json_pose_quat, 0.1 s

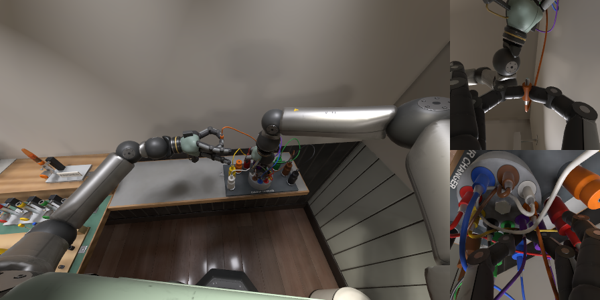R 602 -121 947, 34 -7 -94, 47 88 11, 2, tips 0 -12 144, 23 59 149, 0 8 146, -23 66 147. L 537 45 1146, 24 -97 4, 97 24 4, 4, tips 0 14 128, 23 -88 141, 0 -8 129, -23 -78 145. Base. Camera 135 7 1512, 69 6 -72, 8 -100 0
{"right": {"position": [0.602, -0.121, 0.947], "rotation": [0.177, 0.248, 0.953, 0.012], "gripper": 0.002, "thumb": [0.000, -0.012, 0.144], "index": [0.023, 0.059, 0.149], "middle": [0.000, 0.008, 0.146], "ring": [-0.023, 0.066, 0.147]}, "left": {"position": [0.537, 0.045, 1.146], "rotation": [0.576, 0.438, 0.536, -0.435], "gripper": 0.004, "thumb": [0.000, 0.014, 0.128], "index": [0.023, -0.088, 0.141], "middle": [0.000, -0.008, 0.129], "ring": [-0.023, -0.078, 0.145]}, "base": [0.000, 0.000, 0.000]}

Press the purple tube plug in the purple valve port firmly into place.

{"right": {"position": [0.603, -0.121, 0.948], "rotation": [0.178, 0.250, 0.952, 0.013], "gripper": 0.000, "thumb": [0.000, 0.008, 0.134], "index": [0.023, 0.087, 0.140], "middle": [0.000, -0.024, 0.126], "ring": [-0.023, 0.087, 0.140]}, "left": {"gripper": 0.000, "thumb": [0.000, -0.001, 0.119], "index": [0.023, -0.089, 0.140], "middle": [0.000, 0.018, 0.105]}}
